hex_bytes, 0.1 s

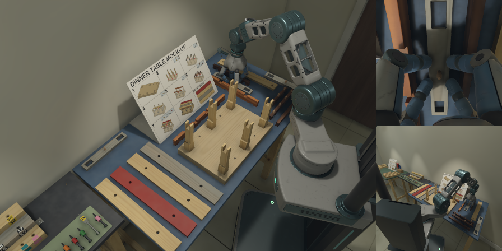R 219 1033 1173, -1 100 1, 100 1 9, 39, tips 0 -29 157, 28 0 157, 0 29 157, -29 0 157. Base. Camera 1881, 0 76 65, 100 0 0

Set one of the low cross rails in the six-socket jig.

7F5800773800800800D98800800800800800800800800800800800800800800800
